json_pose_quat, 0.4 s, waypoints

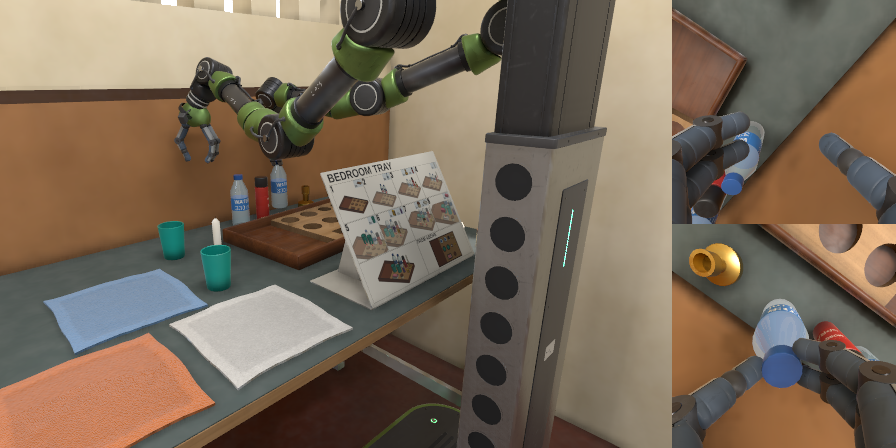R 790 -57 190, 0 0 -100, -69 72 0, 20, tips 0 -22 144, 12 15 146, -12 15 146. L 760 246 242, 0 0 -100, 83 56 0, 51, tips 0 35 145, 12 -33 146, -12 -33 146. Base. Camera -427 836 448, 69 -66 -31, -69 -72 0
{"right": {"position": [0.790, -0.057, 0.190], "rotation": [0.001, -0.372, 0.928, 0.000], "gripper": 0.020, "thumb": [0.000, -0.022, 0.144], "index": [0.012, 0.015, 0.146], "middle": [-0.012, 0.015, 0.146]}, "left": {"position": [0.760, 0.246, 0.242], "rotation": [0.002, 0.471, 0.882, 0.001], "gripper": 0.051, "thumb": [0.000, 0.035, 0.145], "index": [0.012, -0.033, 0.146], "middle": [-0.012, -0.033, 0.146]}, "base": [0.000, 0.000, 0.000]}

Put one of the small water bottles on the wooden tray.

{"right": {"position": [0.789, -0.057, 0.266], "gripper": 0.005, "thumb": [0.000, -0.007, 0.139], "index": [0.012, 0.003, 0.142], "middle": [-0.012, 0.004, 0.142]}, "left": {"position": [0.759, 0.245, 0.317], "gripper": 0.052, "index": [0.012, -0.034, 0.146], "middle": [-0.012, -0.034, 0.146]}}
